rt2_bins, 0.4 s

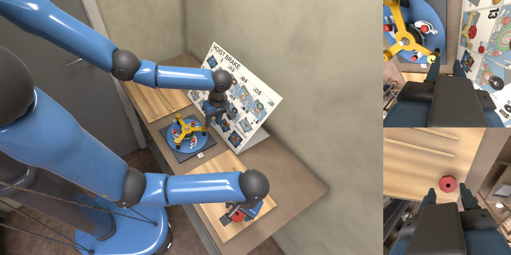R 434 -434 66, 0 0 -100, 39 -92 0, 60. L 558 -98 93, -6 2 -100, 98 -17 -6, 34. Base. Camera 210 -524 790, 30 52 -80, 86 -51 -1

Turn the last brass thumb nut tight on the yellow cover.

0 128 128 128 128 128 128 91 107 125 129 127 105 128 163 128 128 128
